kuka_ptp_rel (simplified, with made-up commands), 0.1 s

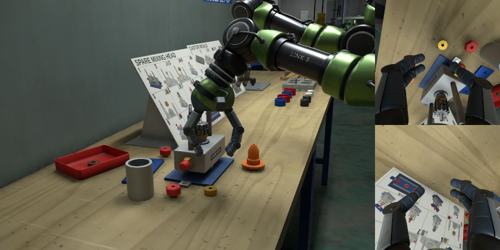R joints -9 18 96 -25 -82 -143, 616 -183 173, 0 0 -100, -86 52 0, 51, tips 0 -35 146, 12 33 147, -12 33 147. L joints -5 -19 123 -29 -78 -132, 386 244 98, -1 -2 -100, 72 69 -2, 49, tips 0 33 145, 12 -33 147, -12 -32 147. Torso joints 719. Base. Camera -89 862 365, 64 -72 -26, -75 -66 -3

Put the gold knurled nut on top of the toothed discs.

R: PTP_REL {A1 0.00, A2 0.03, A3 -0.06, A4 0.00, A5 0.02, A6 0.01}
R: GRIP(51.4)
L: PTP_REL {A1 0.76, A2 -0.20, A3 -2.10, A4 -0.04, A5 2.36, A6 0.44}
L: GRIP(48.8)
